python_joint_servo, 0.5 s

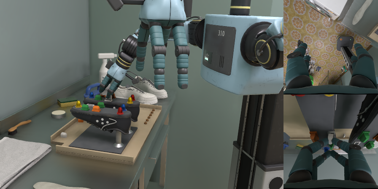R joints 83 68 -94 133 51 -86 5, 448 -264 1087, 45 -22 -87, 45 89 0, 4, tips 19 -11 130, 19 10 130, -19 5 128, -19 -5 128. L joints -11 128 20 94 -53 93 -75, 430 388 1312, 0 0 -100, 0 -100 0, 112, tips 19 66 131, 19 -66 131, -19 -66 131, -19 66 131. Torso joints 845. Base. Camera 574 853 1413, -23 -93 -28, -97 23 3
right.servo_j([1.452, 1.186, -1.648, 2.324, 0.886, -1.497, 0.091])
right.gripper.move(0.004)
right.move_thumb(0.019, -0.011, 0.130)
right.move_index(0.019, 0.010, 0.130)
right.move_middle(-0.019, 0.005, 0.128)
right.move_ring(-0.019, -0.005, 0.128)
left.servo_j([-0.190, 2.231, 0.353, 1.638, -0.917, 1.621, -1.302])
left.gripper.move(0.112)
left.move_thumb(0.019, 0.066, 0.131)
left.move_index(0.019, -0.066, 0.131)
left.move_middle(-0.019, -0.066, 0.131)
left.move_ring(-0.019, 0.066, 0.131)
torso.move(0.845)
base.move(0.000, 0.000, 0.000)

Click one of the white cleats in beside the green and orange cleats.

right.servo_j([1.440, 1.180, -1.655, 2.317, 0.870, -1.494, 0.104])
right.gripper.move(0.000)
right.move_thumb(0.019, 0.004, 0.123)
right.move_index(0.019, -0.016, 0.114)
right.move_middle(-0.019, -0.014, 0.116)
right.move_ring(-0.019, 0.014, 0.116)
